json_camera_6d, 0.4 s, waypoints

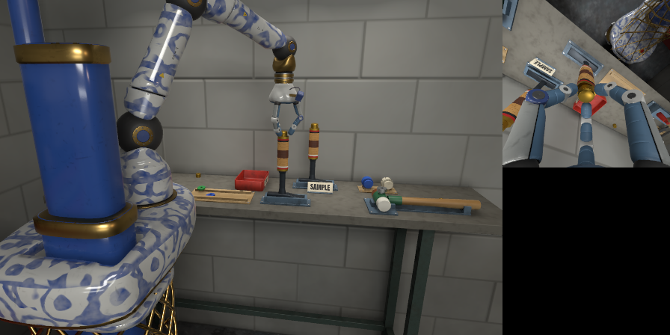R 102 -118 1059, 1 96 28, -100 -1 8, 30, tips 0 -23 146, 20 11 146, -19 12 146. Base. Camera 431, -1 -96 -28
{"arm": {"position": [0.102, -0.118, 1.059], "rotation": [-0.080, 0.285, -0.955, -0.997, -0.011, 0.080], "gripper": 0.030, "thumb": [0.000, -0.023, 0.146], "index": [0.020, 0.011, 0.146], "middle": [-0.019, 0.012, 0.146]}, "base": [0.000, 0.000, 0.000]}

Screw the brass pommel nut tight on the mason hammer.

{"arm": {"position": [0.103, -0.118, 1.058], "rotation": [-0.111, 0.284, -0.952, -0.994, -0.020, 0.110], "gripper": 0.022, "thumb": [0.000, -0.018, 0.146], "index": [0.017, 0.009, 0.146], "middle": [-0.016, 0.010, 0.146]}, "base": [0.000, 0.000, 0.000]}
